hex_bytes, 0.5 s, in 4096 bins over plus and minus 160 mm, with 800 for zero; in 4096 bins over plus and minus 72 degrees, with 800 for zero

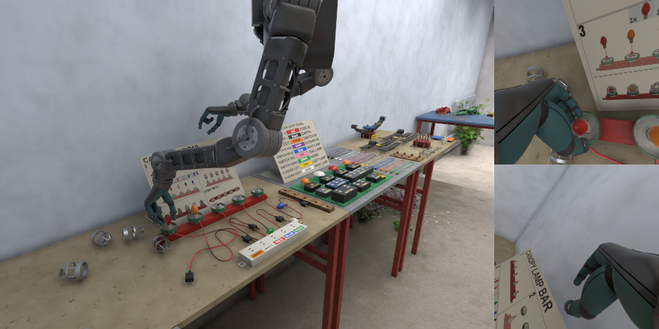R -189 261 1258, -57 81 -12, -79 -58 -19, 16, tips 15 25 125, 15 69 126, 7 44 74, -10 40 66. L -292 503 908, 34 94 -7, 92 -34 -21, 35, tips 15 -21 125, 23 -72 125, 6 -72 125, -10 -41 66. Base. Camera 588, -1 32 95, 100 2 0

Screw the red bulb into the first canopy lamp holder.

800800800800800800D4A8008008008008008008008008008008008007FF8037FD7FB8007F0BE07FC7AC80A80083D801800841801800800800800800800
